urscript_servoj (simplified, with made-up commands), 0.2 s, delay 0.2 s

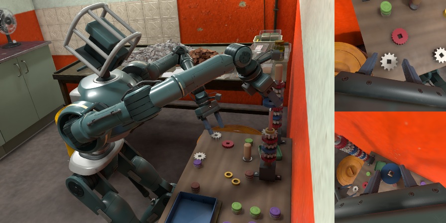R joints 117 10 -99 54 -69 67 5, 638 7 318, 45 37 -81, 64 -77 0, 49. L joints 110 75 -124 136 -117 51 41, 398 231 46, 45 -24 -86, -47 -88 0, 64. Torso joints 263. Base. Camera 675 -863 741, -38 80 -46, 92 37 -12
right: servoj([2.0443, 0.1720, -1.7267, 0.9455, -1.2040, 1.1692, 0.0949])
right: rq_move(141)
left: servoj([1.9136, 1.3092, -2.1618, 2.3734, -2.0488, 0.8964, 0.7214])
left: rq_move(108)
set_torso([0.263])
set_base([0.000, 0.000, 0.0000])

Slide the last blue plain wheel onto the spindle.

right: servoj([2.0277, 0.1823, -1.7368, 0.9813, -1.2197, 1.1399, 0.1161])
right: rq_move(155)
left: servoj([1.9143, 1.3079, -2.1614, 2.3728, -2.0479, 0.8970, 0.7220])
